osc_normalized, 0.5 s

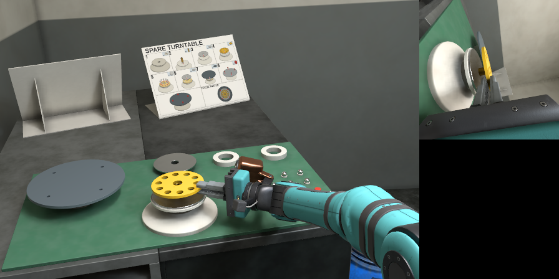R 676 79 104, 71 70 -2, 2 1 100, 6. Camera -316 416 701, 86 -31 -41, -37 -93 -5

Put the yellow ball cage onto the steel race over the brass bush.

[-0.005, 0.002, -0.055, -0.068, 0.057, 0.004, 1.00]
